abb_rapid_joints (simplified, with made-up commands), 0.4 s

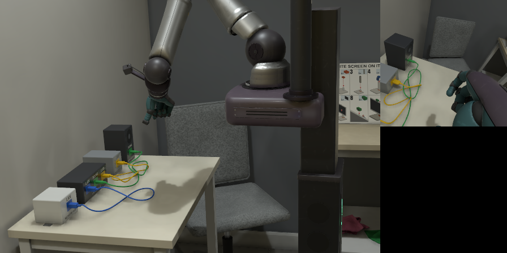R joints 19 47 47 126 90 -75 9, 439 6 232, 36 -2 -93, 2 -100 3, 34, tips 15 13 109, 15 80 110, 7 44 74, -10 40 66, -21 39 59. Torso joints 843. Base. Camera -227 1430 615, 34 -91 -25, -94 -33 -5
MoveAbsJ [18.5,46.8,47.4,126.4,89.5,-74.6,9.1], v10, fine, tool0;
g_MoveTo 33.7;
Set_thumb [14.9,13.2,109.3];
Set_index [15.3,80.1,110.3];
Set_middle [6.5,43.6,73.7];
Set_ring [-9.9,40.0,65.9];
Set_little [-21.4,38.8,59.2];
Set_torso [843.1];
Set_base [0.0,0.0,0.0];

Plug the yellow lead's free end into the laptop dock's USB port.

Stop;
